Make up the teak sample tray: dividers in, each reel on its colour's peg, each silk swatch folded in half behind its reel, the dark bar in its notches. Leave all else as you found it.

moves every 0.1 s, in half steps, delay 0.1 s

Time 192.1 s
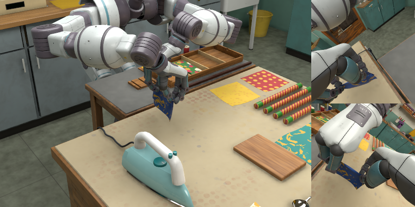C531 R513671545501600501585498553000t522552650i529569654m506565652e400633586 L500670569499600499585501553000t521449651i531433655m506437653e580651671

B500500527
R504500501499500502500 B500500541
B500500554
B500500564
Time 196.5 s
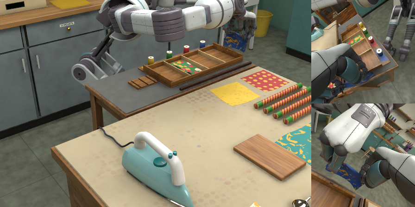C531 R610673705516598513576480561000t522552650i529569654m506565652e511619592 L593672727512598514577482561000t521449651i531433655m506437653e605659833

R487530521 L490528524504504499500
R491532510503502499500 L491532510504502499500
R489528496 L488528498t504481493i499516493e498506499
R485524489 L485522489e501504496
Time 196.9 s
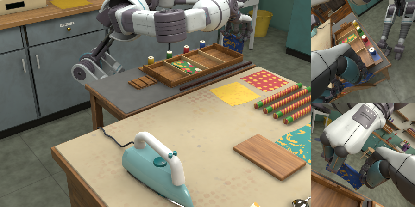C531 R608679708517598514577478559000t522552650i529569654m506565652e512621592 L591678730513598516578480559000t520449652i529434655m506437653e603661836

R478518483 L480516483m501505498
R476514482 L476514482
R477508480 L474510481
R475508480 L474510481m500506497
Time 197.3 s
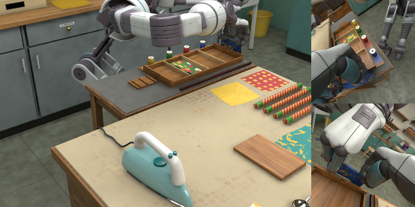C531 R603682704518597514577478559000t522552650i529569654m506565652e506624589 L587681727513598517578480559000t520449652i529433655m506436654e604662833

R475510480 L474510481
R476512482 L476510482
R478514483 L478512483i500517493
R479514485e476516488 L479514485
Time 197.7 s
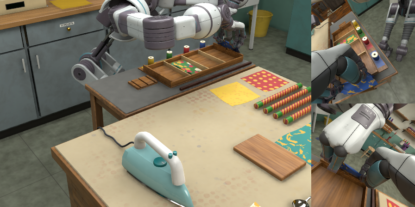C531 R598684700518597514577478559000t522552650i529569654m506565652e500625586 L582683723513598517578480559000t520449652i530434655m506437653e605664830

R483514486e480520490 L481516486
R483516488e482512492 L483516486
R485518487e482512492 L485518489
R485518487 L485516489
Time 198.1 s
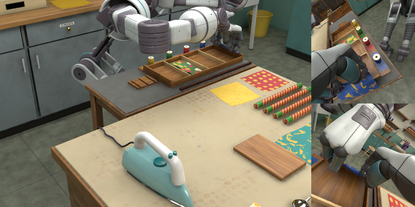C531 R594687697518597514577478559000t522552650i529569654m506565652e496629584 L578686720513598517578480559000t521449652i532434655m506437653e605665827

R485516489 L485516489
R485516489 L485516489
R487512489 L487512489
R487510489 L487510489
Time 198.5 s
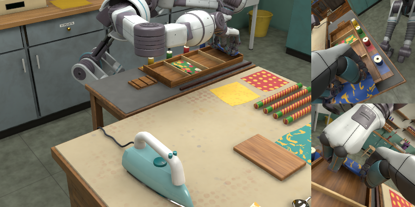C531 R591690695518597514577478559000t522552650i529569654m506565652e492631582 L575689718513598517578480559000t521449652i532434655m506437653e605667825

R487508488 L485508489
R485508487 L485508489
R485508487 L487506489
R487508489 L487508489
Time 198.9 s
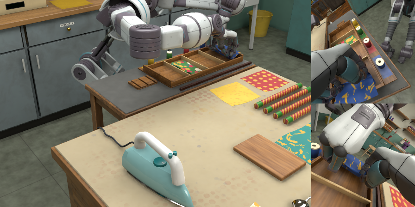C531 R588692693518597514577478559000t522552650i529569654m506565652e488632581 L572691715513598517578480559000t521449652i532434655m506437653e606668823

R488506490 L486506491
R490504493 L488506492
R492502493 L494502494
R495502496 L497502497
